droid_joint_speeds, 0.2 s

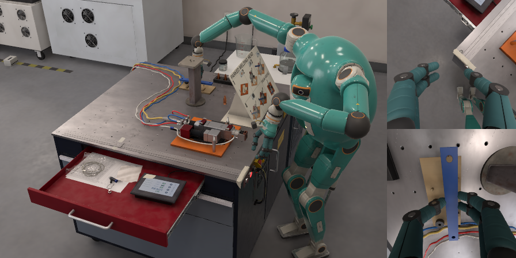R joints 96 86 -120 68 123 -59 -62, 454 -589 864, 1 1 -100, 65 76 2, 18, tips 0 -18 145, 12 18 146, -12 17 146. L joints 64 80 -50 127 -111 80 -27, 457 273 944, 37 1 -93, 0 -100 -1, 47, tips 0 33 146, 12 -32 146, -12 -31 146. Torso joints 468. Base. Camera 1083 1636 2002, -22 -82 -54, -96 27 -3

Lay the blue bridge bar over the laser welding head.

[0.38, 0.53, 0.03, 0.57, -0.39, -0.25, 0.24, 0.98, 0.000, 0.000, 0.000, 0.000, 0.000, 0.000, 0.000, 0.000, 0.000, 0.00, 0.00, 0.00, 0.01, 0.00, 0.00, 0.01, 0.62, 0.000, 0.000, 0.000, 0.000, 0.000, 0.000, 0.000, 0.000, 0.000, 0.000, 0.000, 0.000, 0.00]
